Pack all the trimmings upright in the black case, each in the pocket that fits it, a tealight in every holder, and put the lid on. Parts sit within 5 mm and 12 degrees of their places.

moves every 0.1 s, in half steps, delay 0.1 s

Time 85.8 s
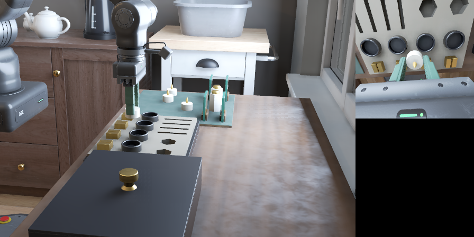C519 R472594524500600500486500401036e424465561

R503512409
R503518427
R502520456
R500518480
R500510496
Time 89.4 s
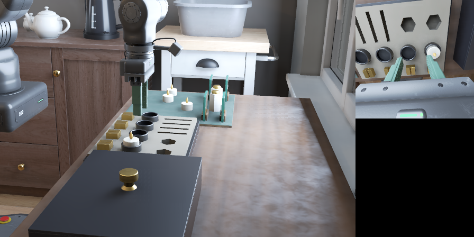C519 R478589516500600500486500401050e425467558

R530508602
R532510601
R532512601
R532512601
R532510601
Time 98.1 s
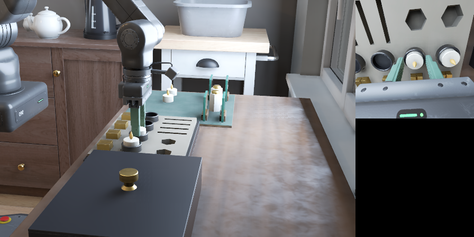C519 R476605519500600500486500401046e432473556

R498488502
R498476502500500500504
R499464506
R501454514
R506446540
R509446567
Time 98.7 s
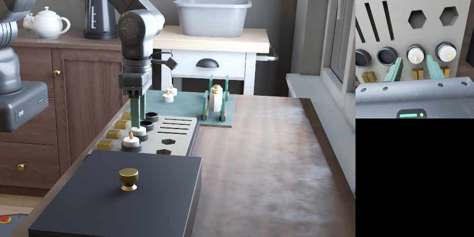C519 R476597520500600500486500401050e428469559

R511462589
R514480599
R516496605
R514506605
R514510605
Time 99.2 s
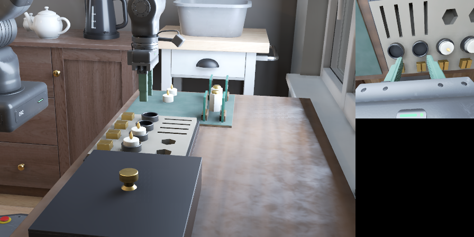C519 R480589544500600499486499401050e423463573

R514510605
R514512605
R514510605
R514510605
R514512605
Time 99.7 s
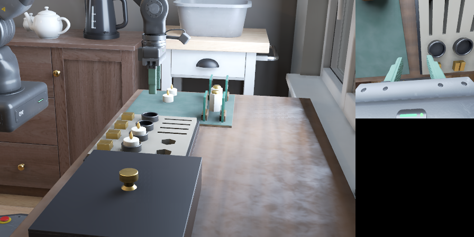C519 R484593573500600499486499401050e425463588

R514512603
R514512603
R514514603
R514516603
R514516601
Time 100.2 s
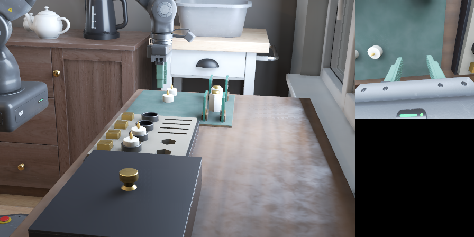C519 R488596602500600499486499401050e428467603

R513518595
R512520581
R508520566
R504516542
R502514522
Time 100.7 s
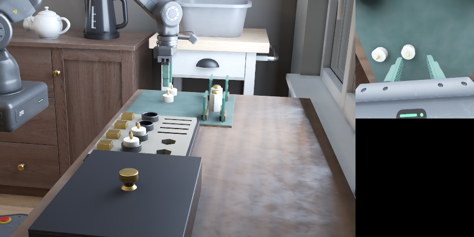C519 R492602627500600499486499401050e431474617

R501508508
hold
R498498498
hold
hold
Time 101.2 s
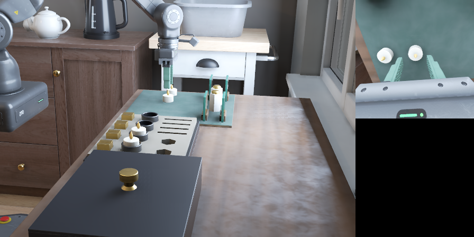C519 R492604630500600500486500401050e432475619

hold
hold
R498498496
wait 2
R500498498
hold
R498510498
R498530498
